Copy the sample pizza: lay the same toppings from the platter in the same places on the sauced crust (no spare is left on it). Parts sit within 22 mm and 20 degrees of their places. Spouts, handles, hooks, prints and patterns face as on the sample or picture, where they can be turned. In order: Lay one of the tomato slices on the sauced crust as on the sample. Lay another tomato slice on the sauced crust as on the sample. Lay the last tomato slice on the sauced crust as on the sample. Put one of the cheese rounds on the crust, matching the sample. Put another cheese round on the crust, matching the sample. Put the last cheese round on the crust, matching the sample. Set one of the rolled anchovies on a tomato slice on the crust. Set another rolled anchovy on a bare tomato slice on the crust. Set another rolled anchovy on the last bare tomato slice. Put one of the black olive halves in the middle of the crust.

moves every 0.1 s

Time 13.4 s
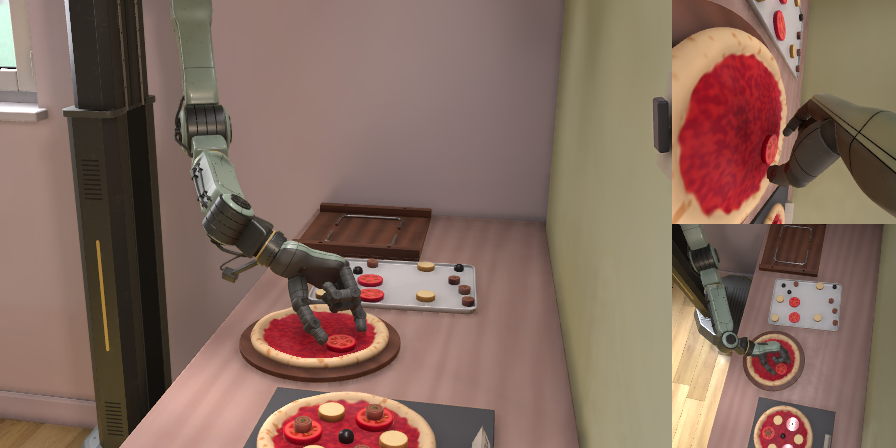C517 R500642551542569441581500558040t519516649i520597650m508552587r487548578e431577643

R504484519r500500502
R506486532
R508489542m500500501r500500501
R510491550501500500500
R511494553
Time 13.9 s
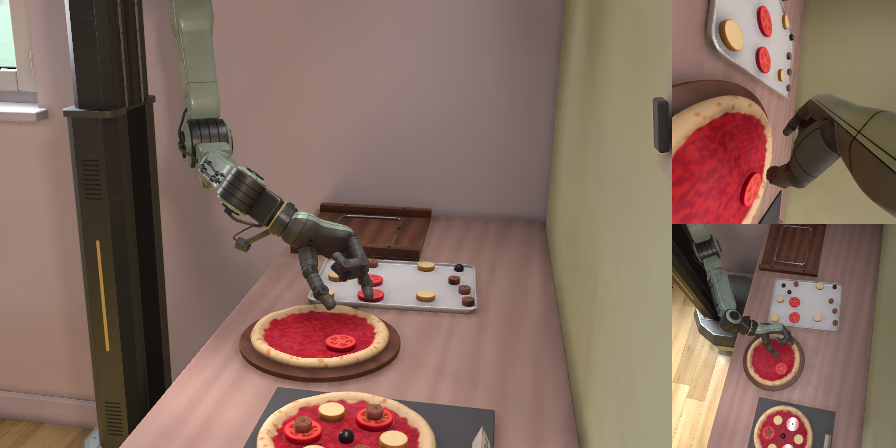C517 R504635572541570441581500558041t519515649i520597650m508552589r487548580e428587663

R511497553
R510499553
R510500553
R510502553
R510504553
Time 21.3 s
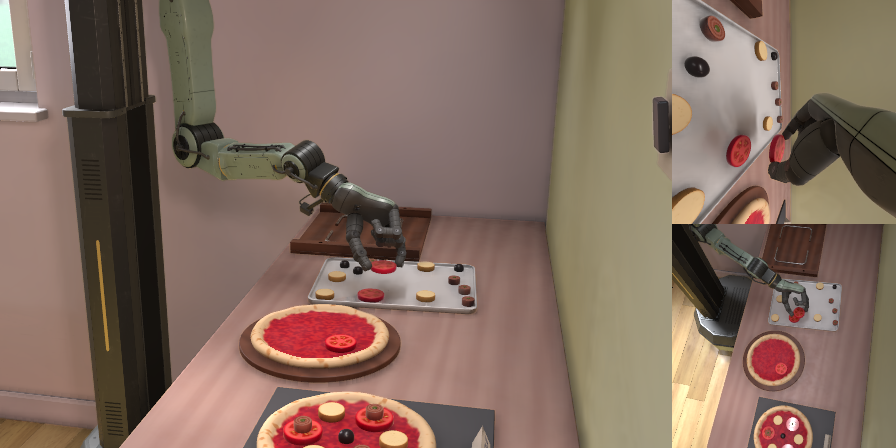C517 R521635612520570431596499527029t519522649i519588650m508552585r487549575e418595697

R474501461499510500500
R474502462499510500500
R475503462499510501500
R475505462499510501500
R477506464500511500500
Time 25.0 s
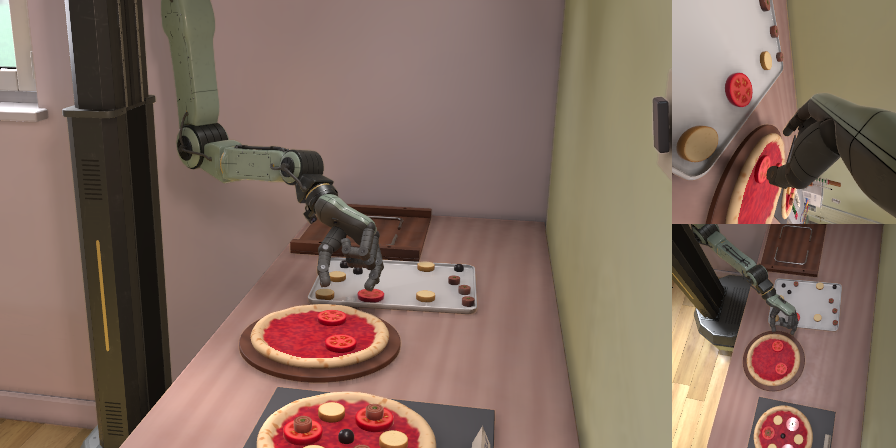C517 R505637592486569430598501480041t519515648i519597650m508552589r487548580e421594694

R523506539500506500500
R520511536500506499500
R518514532500506499500
R514515524501506500500
R510513516501504500500
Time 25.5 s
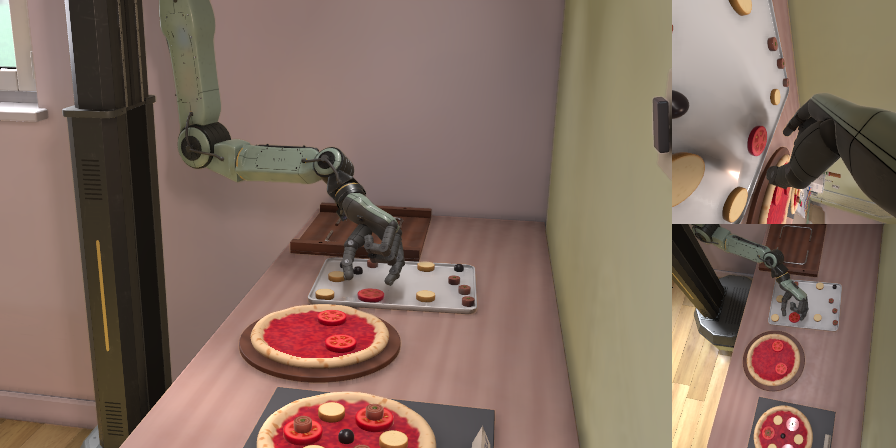C517 R515642610479569431595500470041t519515648i519597650m508552589r487548580e422594696

R505508508500502500500
R502504503
hold
R500500500501500500500
hold
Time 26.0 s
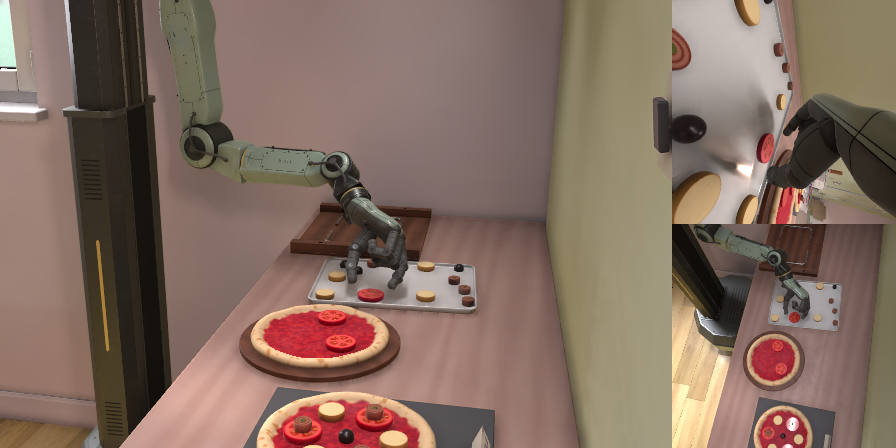C517 R516645613476569432594500467041t519515648i519597650m508552589r487548580e423594696

R500500500
hold
R499505500
R499510500
R500511499
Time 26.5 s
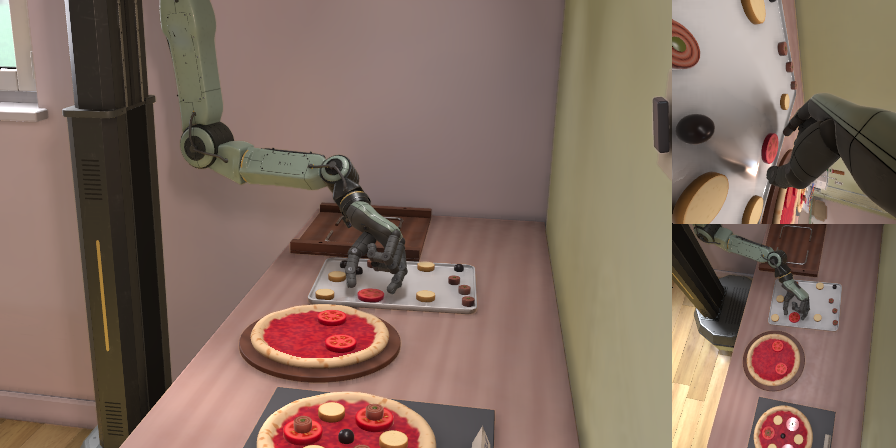C517 R516647613476570432594500467041t519515648i519597650m508552589r487548580e423594695

R501510499
R500508500
R499506501
hold
R500501500
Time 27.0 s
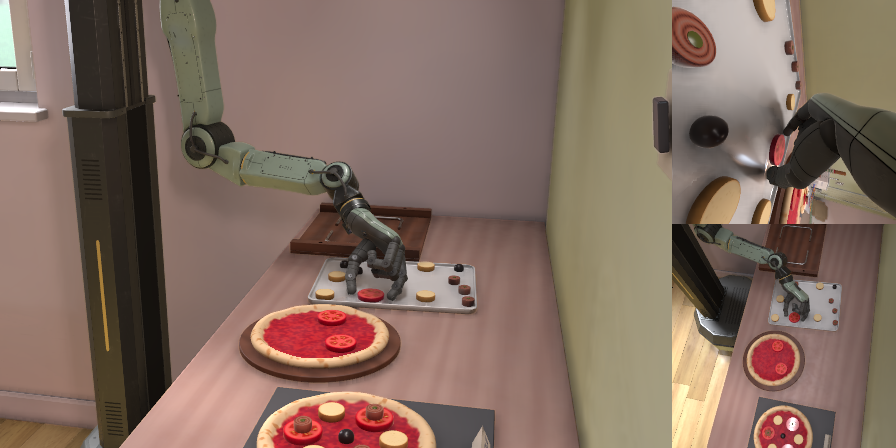C517 R516651613476570432594500467041t519515648i519597650m508552589r487548580e424594695

Rt501500501
Ri500501501
Rt501502501i500498501
Rt501505500i500495500
hold
Ri501495500
Rt501504500i500495500
Rt501504500i500495500
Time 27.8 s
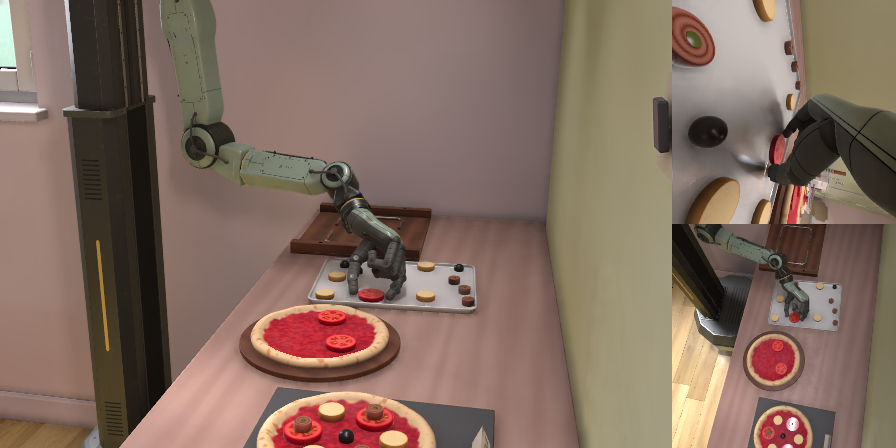C517 R516651613476570432594500467035t518519649i519593650m508552589r487548580e424594695

Rt501504500i500494500
Rt501504500i501494500
Rt501502500i501497500r500500499
Rm500500498r500500498
R500500500t501504499i501496499m500500497r500500497
R500496500m500500497r500501497
R499490500m500500498
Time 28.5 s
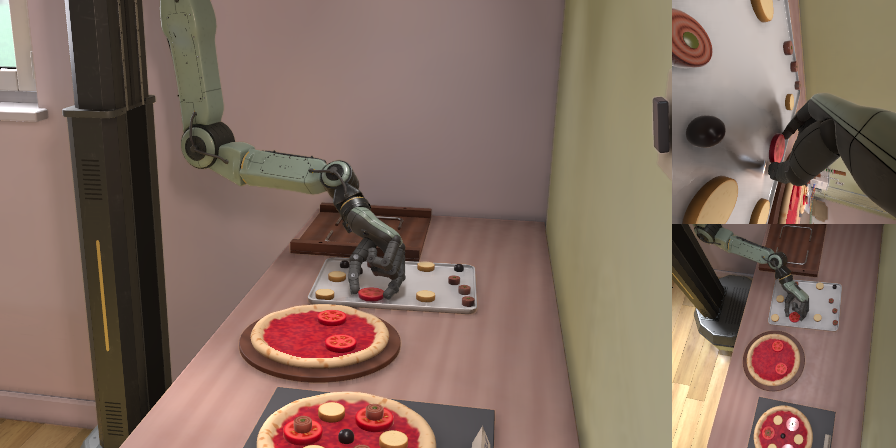C517 R516650613476570432594500467030t519521648i520589650m508552586r487549577e424594695

R498483498500502500500
R496478493500504500500
R491476484500505500500
R484479475500507500500
R477484467499508500500
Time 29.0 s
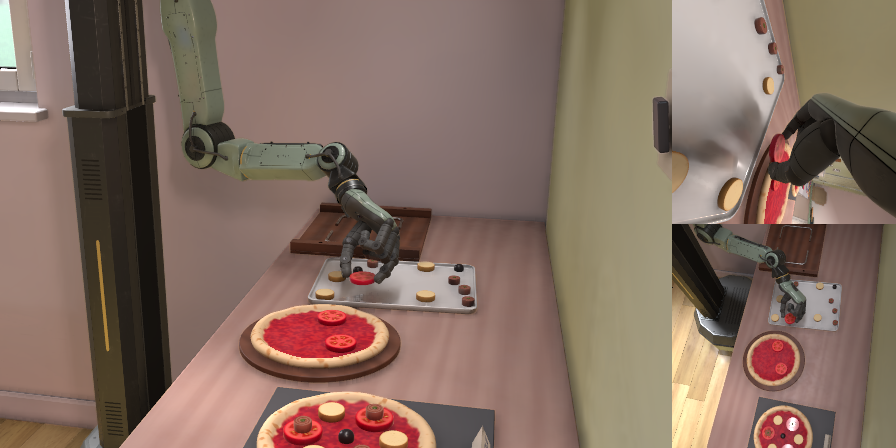C517 R512639606471570435592500460029t519522648i520588650m508552586r487549576e424594694

R474488462499508500500
R473491460500508500500
R473495460500508500500
R472499460499508501500
R472501460499508501500
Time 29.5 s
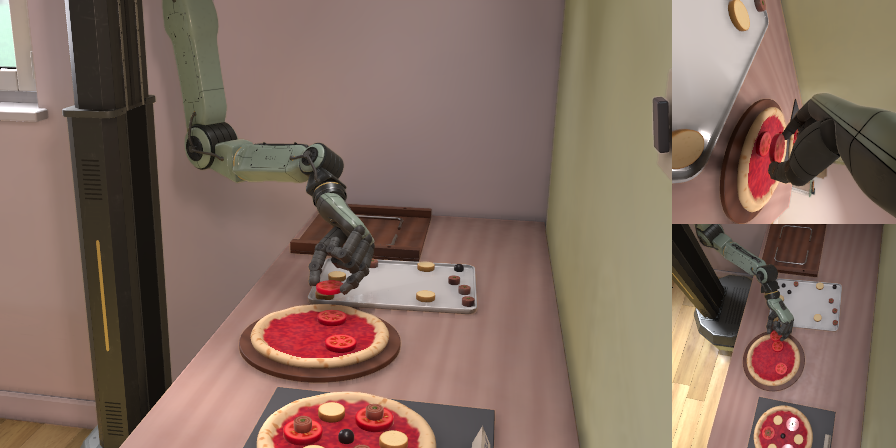C517 R496635584461570440584500446029t519522648i520588650m508552586r487549576e427594689

R473502460500508500500
R473505461500508500500
R475507463499508500500
R478508468499508500500
R484507476499506500500
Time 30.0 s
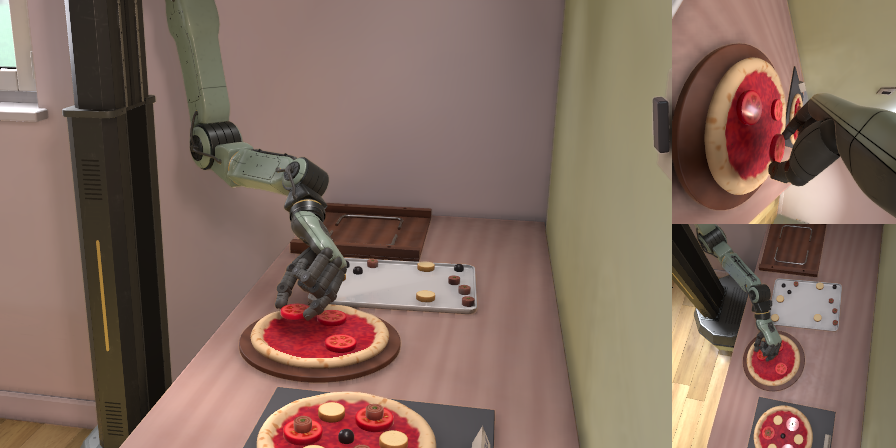C517 R481639562452570447574500433029t519522648i520588650m508552586r487549576e431592680

R490506484499505501500
R495504492
R498501497500501500500
R499501500
hold
hold
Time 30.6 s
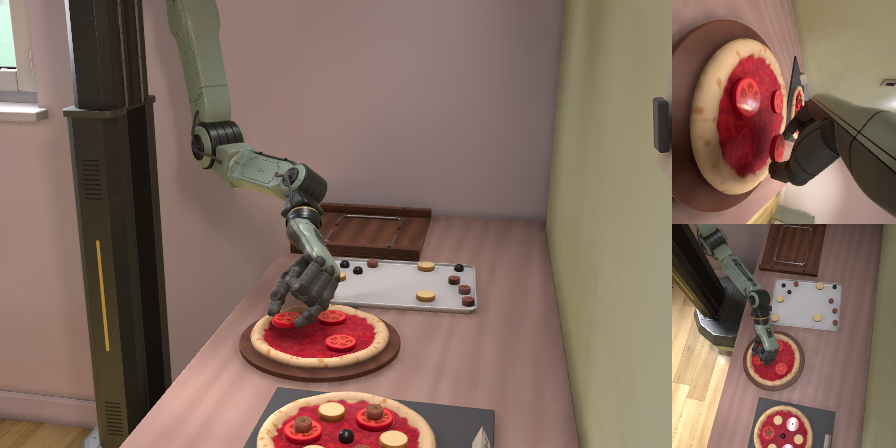C517 R478640559450570449572500430028t519523648i520588650m508552586r487549576e432591676

R501505500t500502500m500500499r500500499
R501510500
R500511500
R500511500
R500508500
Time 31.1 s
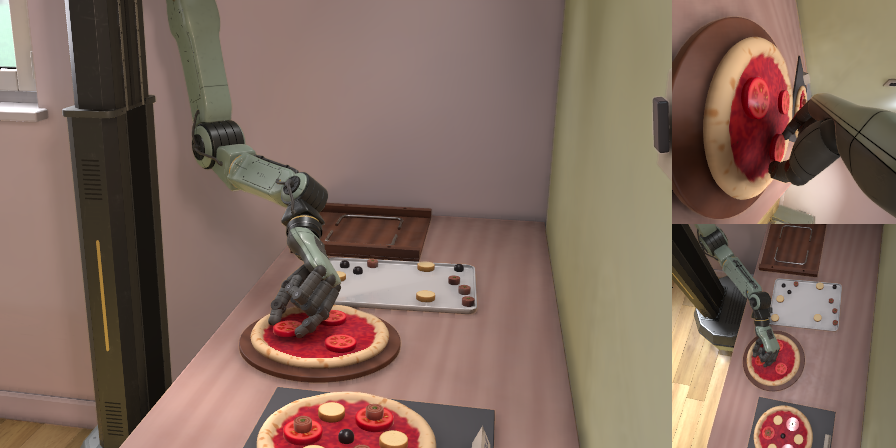C517 R479645559450570449572500430028t519523648i520587650m508552585r487549575e433590676

R500505500
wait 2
Ri500498500
hold
R500500501t500501500
Ri500499500
Rt500499500i500501500
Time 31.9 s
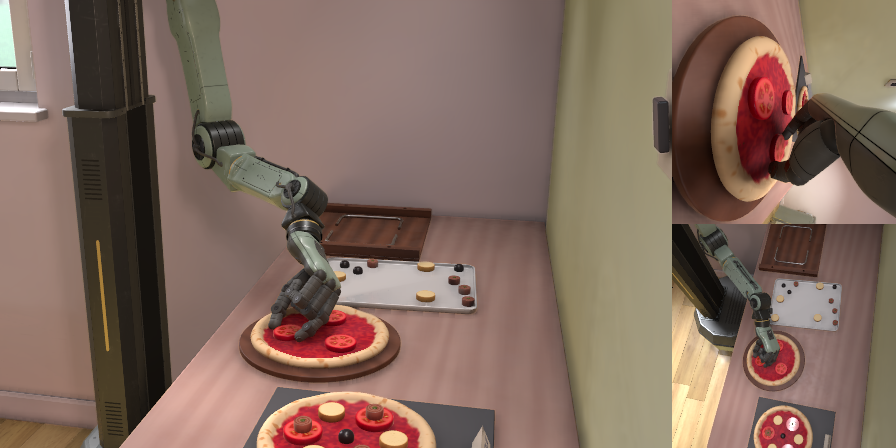C517 R479646559450570449572500430028t519523648i520587650m508552585r487549575e433590676

hold
Rt500499500i500502500
R500498500t500498500
R500497500t500497500i500503500
R500496500t500495500i500506500m500500502r500500501
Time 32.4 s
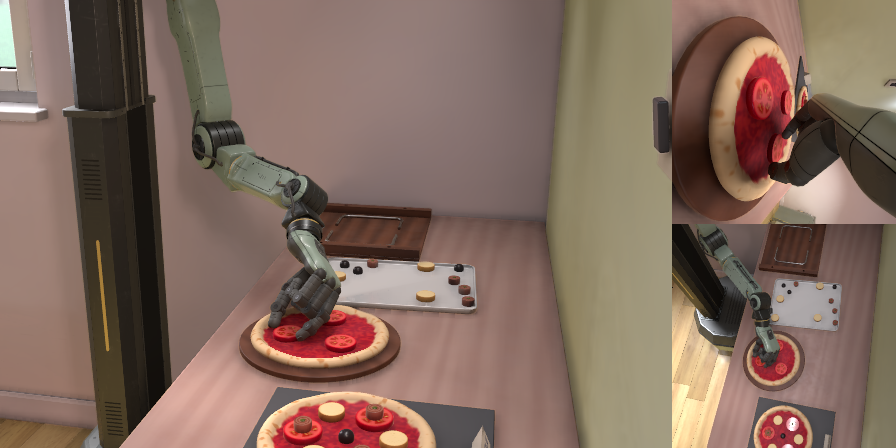C517 R479646559450570449572500430031t519521648i520590650m508552585r487549575e433590676

R500494500i500506500m500500503r500499503
R501490503500499500500m500500504r500499504
R504486507500497500500
R511484516501494499500
R519484526501493499500
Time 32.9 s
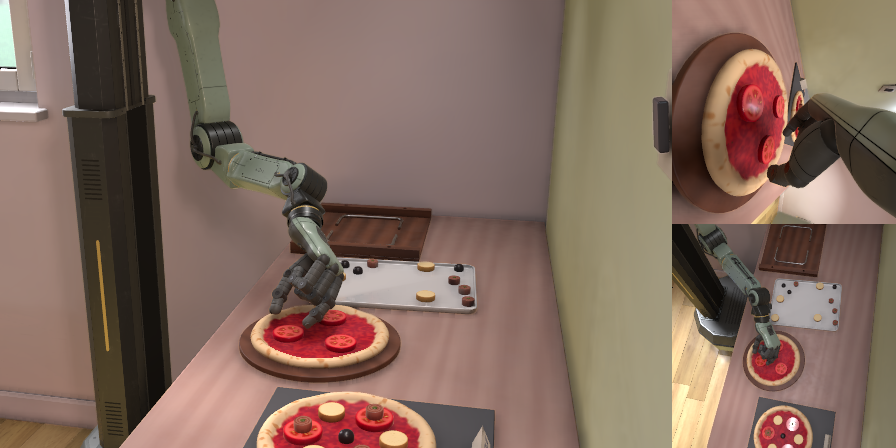C517 R481640563453570447575500434038t519517648i520595650m508552589r487548579e431591679

R525488535501492500500
R529491540501492500500
R530495542502492500500m500500501
R530497542502492500500
R530499542501492499500t500499500
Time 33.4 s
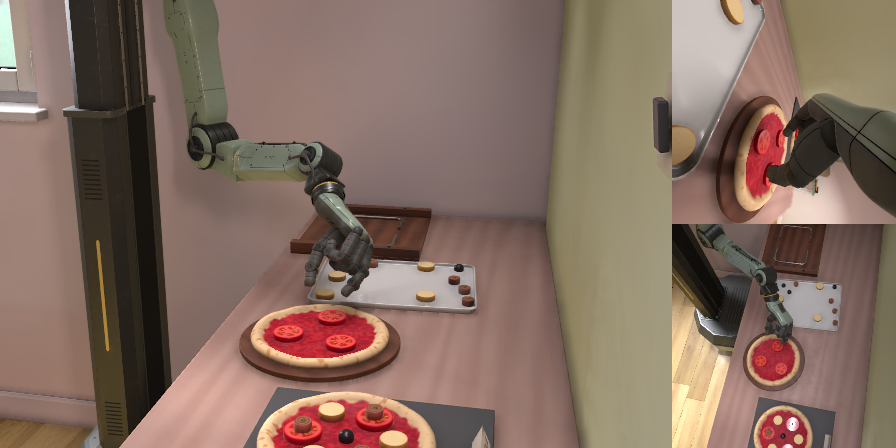C517 R497635584462571441584501447038t519517648i520595650m508552590r487548579e427593688

R531500542501492499500
R531501543502492499500
R531501542502492499500
R531501542502492500500
R530500542502492500500
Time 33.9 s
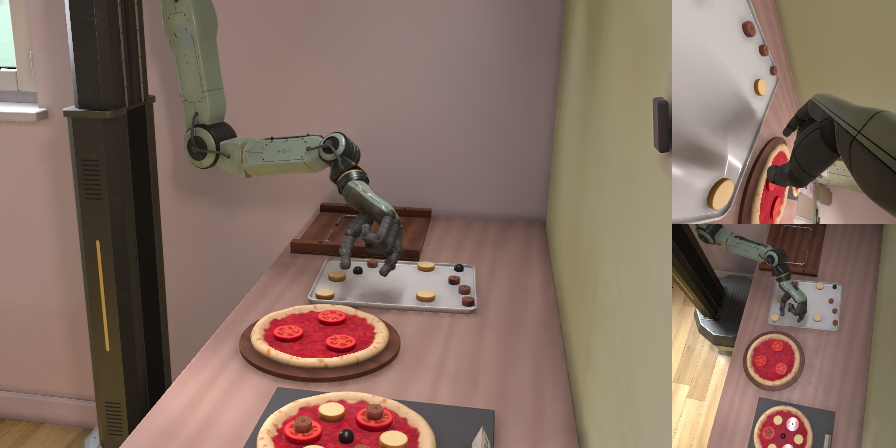C517 R513635605471573438591501459039t519516648i520595650m508552590r487548579e426594694

R530500542502492499500
R531501542502492499500
R531502542502492499500
R531503541502492499500
R531506541502492499500
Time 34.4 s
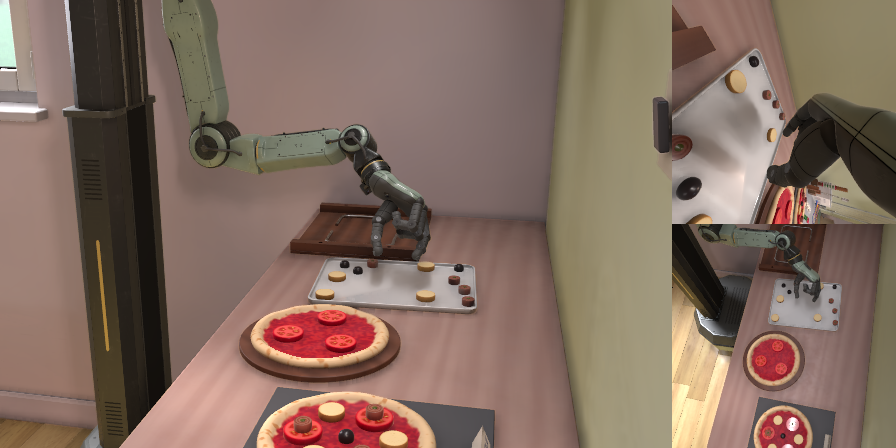C517 R531636631482575436597501475039t519516648i520595650m508552590r487548579e429594696

R530509541502492499500
R528512538502492499500
R525514534501492499500
R518514525501493499500
R512512517502494499500
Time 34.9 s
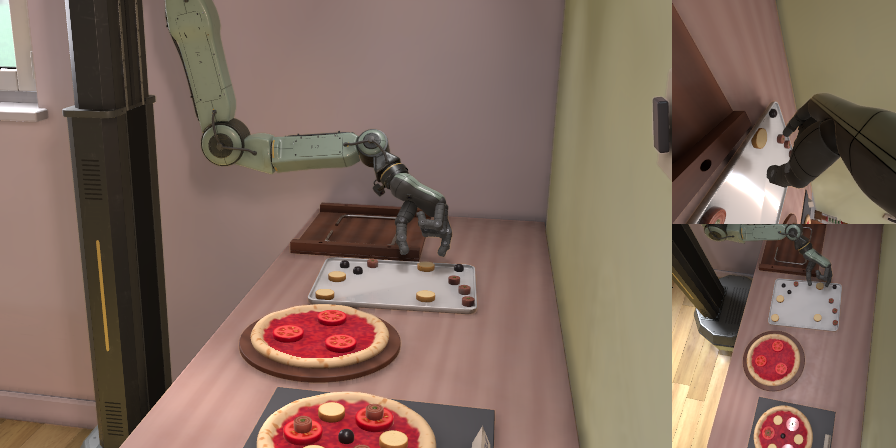C517 R546642651492576435599500489039t519516648i520595650m508552590r487548579e434593697

R506508509
R502504503501498500500
R501501501
hold
hold
hold
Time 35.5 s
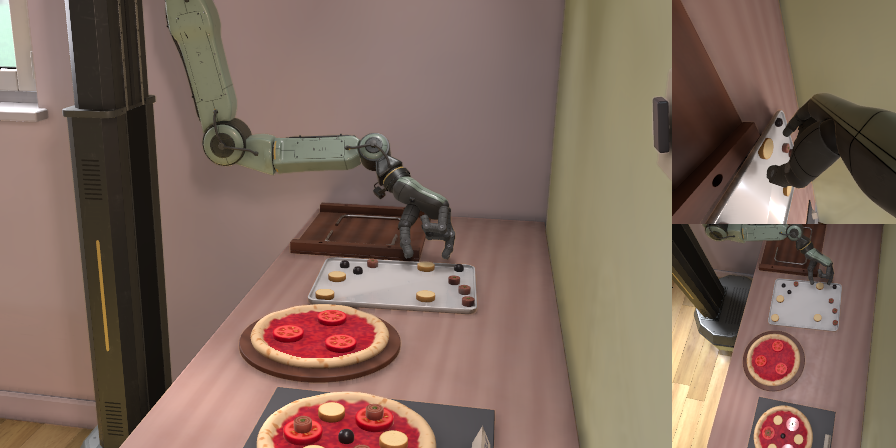C517 R548644653495577436600500493039t519516648i520595650m508552590r487548579e435593697

R499504500t500504500i500497500
R499507501t500505500i500495500
R499508501
R500508501t500499500i499500500
R500508501t501507499i501493499m500500498r500500499
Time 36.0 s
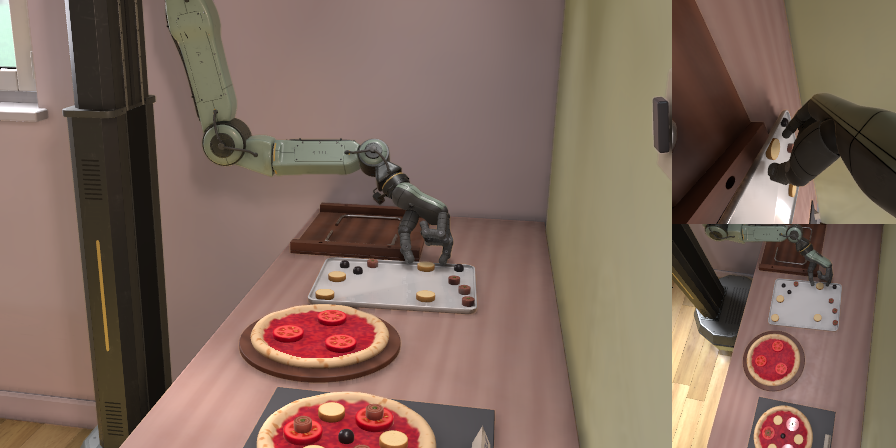C517 R547648654495577436600500493033t519520648i519592650m508552590r487548579e435593697

R500507500t500500501i500499500m500501500r500500501
R500505500t500501500i500499500
R500503500t501509499i501490499m500500498r500500499
Rt500501500i500501500m499500500r499500500
Rm500500501r500500501
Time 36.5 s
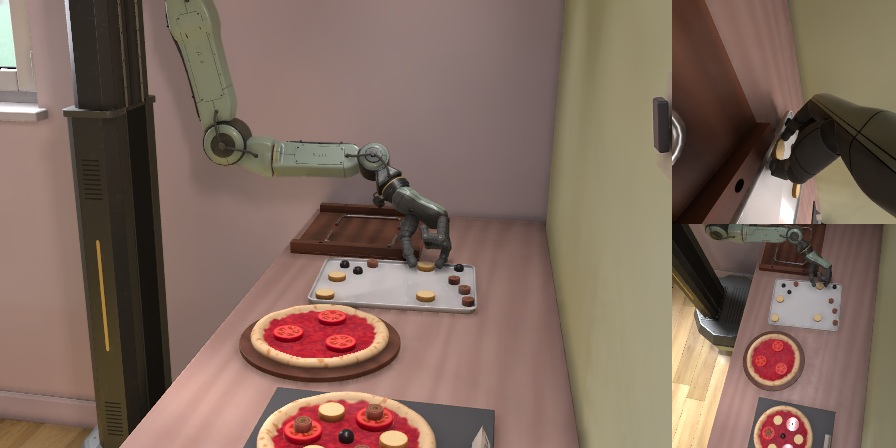C517 R547650654495577436600500493022t520527648i520584649m508553588r486548579e435593697

Rt500495501r500500501
Ri499502500
Rt500502500i499499500
Rt500506500i500496500
hold
Rt500505500i500496500
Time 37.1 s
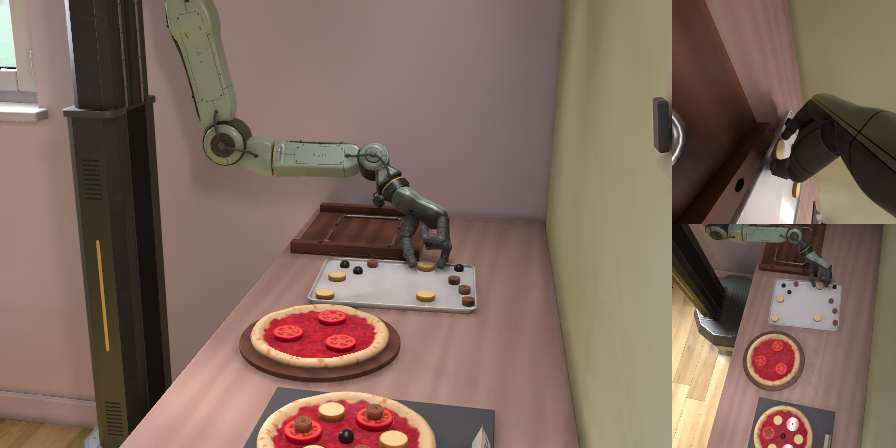C517 R547650654495577436600500493023t519528649i520587650m508553590r486548580e435593697

Rt500504500i500496500
Rt500504500i500496500
Rt500504500i500496500
Rt501501500i500499500m500500499
R500499500t501502499m500500498r500500498
R500495500t501503499i501497499m500500497r500500497
